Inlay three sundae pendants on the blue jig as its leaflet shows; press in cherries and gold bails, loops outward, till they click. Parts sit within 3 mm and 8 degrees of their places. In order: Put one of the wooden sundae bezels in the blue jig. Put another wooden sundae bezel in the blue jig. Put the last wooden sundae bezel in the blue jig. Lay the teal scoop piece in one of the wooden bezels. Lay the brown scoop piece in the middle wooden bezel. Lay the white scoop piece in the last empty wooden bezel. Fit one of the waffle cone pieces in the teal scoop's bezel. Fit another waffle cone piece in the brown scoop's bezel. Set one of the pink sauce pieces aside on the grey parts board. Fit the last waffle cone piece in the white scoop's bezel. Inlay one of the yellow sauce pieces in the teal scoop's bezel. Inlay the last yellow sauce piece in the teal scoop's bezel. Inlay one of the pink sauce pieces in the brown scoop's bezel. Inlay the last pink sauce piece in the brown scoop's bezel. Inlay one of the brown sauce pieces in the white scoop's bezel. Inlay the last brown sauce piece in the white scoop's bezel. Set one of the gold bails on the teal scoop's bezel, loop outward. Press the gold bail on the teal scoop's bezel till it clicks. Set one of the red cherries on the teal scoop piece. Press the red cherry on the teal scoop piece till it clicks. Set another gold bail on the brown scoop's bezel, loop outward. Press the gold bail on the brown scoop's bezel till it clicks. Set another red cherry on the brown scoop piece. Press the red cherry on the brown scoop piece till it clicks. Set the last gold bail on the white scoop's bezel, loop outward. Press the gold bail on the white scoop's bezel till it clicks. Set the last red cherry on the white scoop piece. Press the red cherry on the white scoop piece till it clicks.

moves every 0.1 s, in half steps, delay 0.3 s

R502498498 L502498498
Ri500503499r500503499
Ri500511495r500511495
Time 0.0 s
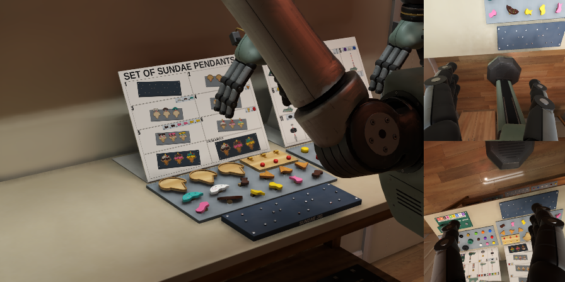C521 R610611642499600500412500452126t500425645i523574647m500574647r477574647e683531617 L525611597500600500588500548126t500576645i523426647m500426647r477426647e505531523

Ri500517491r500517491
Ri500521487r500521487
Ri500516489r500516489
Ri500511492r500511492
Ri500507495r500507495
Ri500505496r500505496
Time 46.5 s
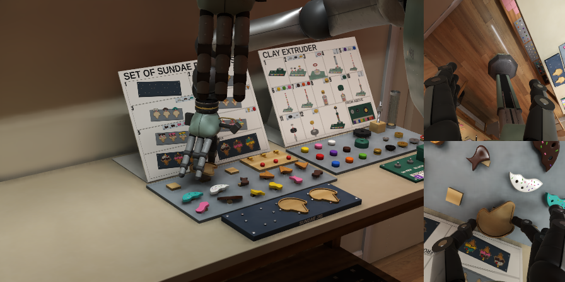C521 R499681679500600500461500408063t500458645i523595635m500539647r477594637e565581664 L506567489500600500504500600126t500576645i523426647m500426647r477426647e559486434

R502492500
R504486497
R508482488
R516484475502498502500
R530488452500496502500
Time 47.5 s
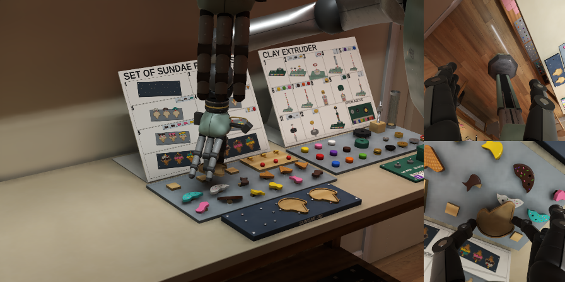C521 R508678664500600501465500406063t500458645i523595635m500539647r477594637e576578670 L506567489500600500504500600126t500576645i523426647m500426647r477426647e559486434

R565498395500490500500e513496506
R565500395498490500500e510508500
R557508409498494500500e503516495
R543516432500496500500e495520493
R527522457500496500500
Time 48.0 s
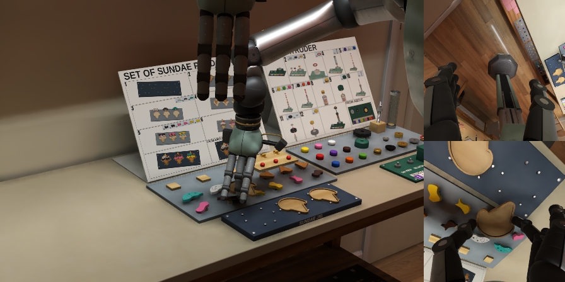C521 R526678636499600500473500404063t500458645i523595635m500539647r477594637e583576673 L506567489500600500504500600126t500576645i523426647m500426647r477426647e559486435

R514526477
R507522491
R501514496
R502506500
hold
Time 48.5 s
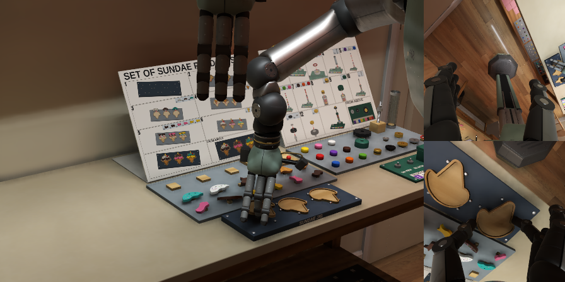C521 R533684625499600500475500403063t500458645i523595635m500539647r477594637e582581671 L506567489500600500504500600126t500576645i523426647m500426647r477426647e559486435

hold
R502498498
hold
R500500498
R500502498
R500504498498500498500
R502504498
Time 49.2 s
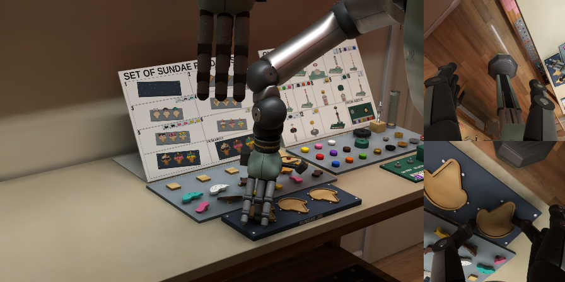C521 R533685625499600500475500403063t500458645i523595635m500539647r477594637e582581671 L506567489500600500504500600126t500576645i523426647m500426647r477426647e559486435

R502504498500500500500
R502504498
hold
hold
R502500500
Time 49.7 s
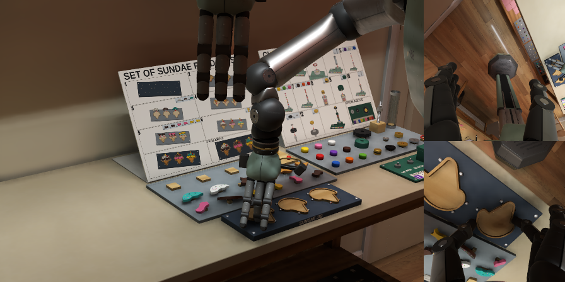C521 R532687625500600499475499403063t500458645i523595635m500539647r477594637e582582670 L506567489500600500504500600126t500576645i523426647m500426647r477426647e559486435

R502500502m500498500r500504497
Rt500501500m500499500r500501499
Rt500499500m500501500r500499500
Rr500499501
Rt500498500m500501500r500497502
Rt500498500m500501500
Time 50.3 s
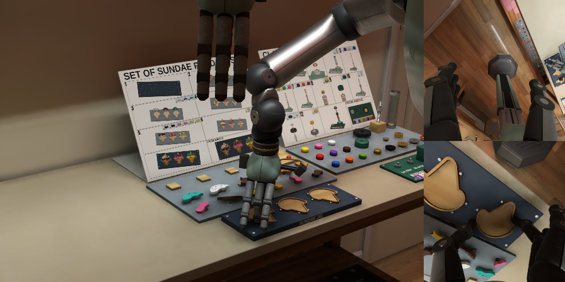C521 R532687625499600499475499403064t500458645i523595635m500539647r477594636e582582671 L506567489500600500504500600126t500576645i523426647m500426647r477426647e559486435

Rt500496500m500504500r500499500
Rt500494500m500506500
Rt500494500m500506500
Rt500494500m500505500
R502498498m500504500
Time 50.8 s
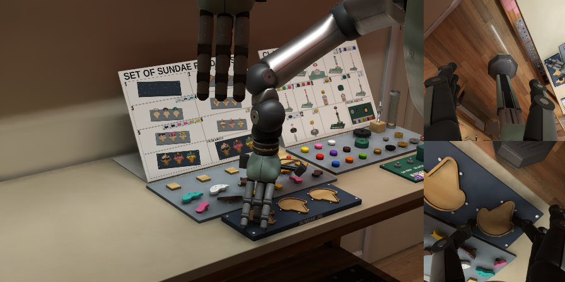C521 R532687625499600499475499403067t500456645i523595635m500541647r477588641e582582671 L506567489500600500504500600126t500576645i523426647m500426647r477426647e559486435

R502494498
R502486498t500501500
R502480500t500503500i500504498m500499500r500509493
R502478500i500505496r500508494
R502478500i500505496r500513490
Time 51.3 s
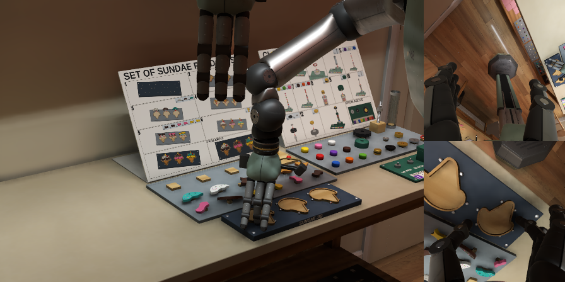C521 R532686625499600499475499403079t500450645i523595635m500547647r477588640e582582671 L506567489500600500504500600126t500576645i523426647m500426647r477426647e559486435

R502480498i500504497
R500486498t500501500r500508494
Rr500504496
Rr500502498
Rr500502498
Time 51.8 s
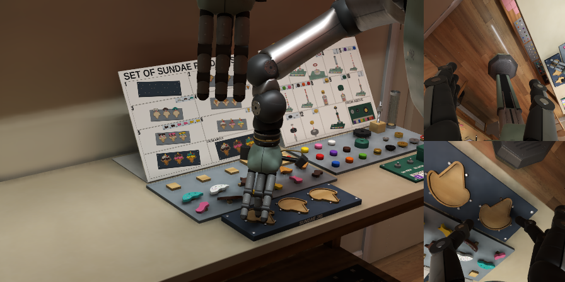C521 R532681625499600499475499403076t500452645i523602629m500546647r477600631e582579672 L506567489500600500504500600126t500576645i523426647m500426647r477426647e559486435

hold
Rt500496501m500504501
Rt500487503m500513502
Rt500478502m500522501
Rt500476499m500523499
hold
Rt500490497
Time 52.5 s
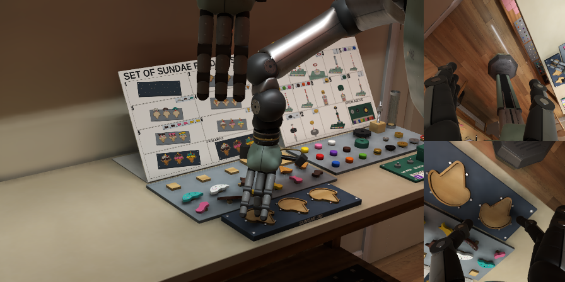C521 R532681625499600499475499403092t500445647i523602629m500554648r477602629e582579672 L506567489500600500504500600126t500576645i523426647m500426647r477426647e559486435

Rt500496498
Rt500498499
hold
R502492498
R500486500500498500500t500502500m500499500
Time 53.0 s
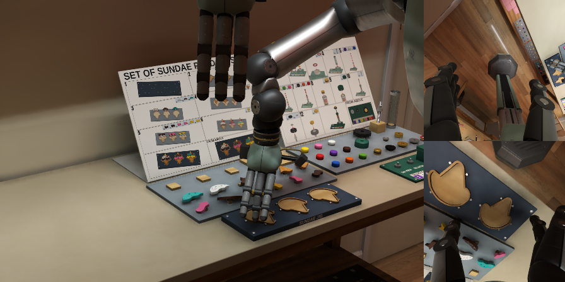C521 R532681625499600499475499403126t500425645i523602629m500573647r477602629e582579672 L506567489500600500504500600126t500576645i523426647m500426647r477426647e559486435

R483484509500486500500t500506501m500495500
R463486519500470500500t500509500m500492500
R431492536498446500500t500511500m500490500
R401496552496424501500t500510499m500490499
R385498561496410499500t500508499m500490499
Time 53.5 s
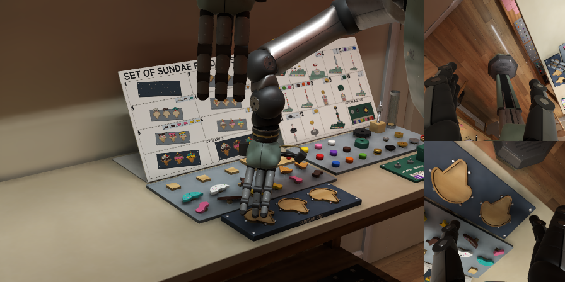C521 R531679626500600499479499402126t500427645i523602629m500572647r477602629e582579672 L506567489500600500504500600126t500576645i523426647m500426647r477426647e559486435

R386500558496410499500t500507500m500490500e415502464
R394502555498416500500t500506500m500490500e410490461
R409504548500430500500t500506500m500489500
R444514530500454500500t500507500m500488496
R478522512500478500500t500508500m500488492
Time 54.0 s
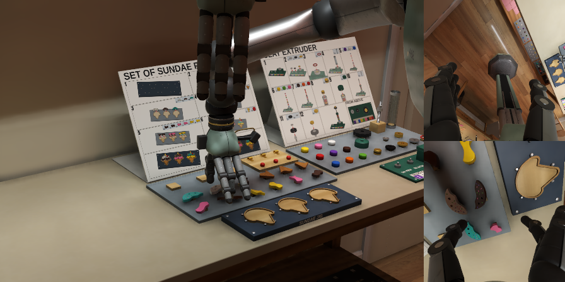C521 R502678641503600495553495415095t500441645i523602629m500554647r477602629e563580664 L505567489500600500504500600126t500576645i523426647m500426647r477426647e559486435

R497522505t500509500m500489488
R502516500t500509498m500490488
R504508499502500502500t500509494m500491491
R502502500t500509491m500490496
Rt500509489m500491499
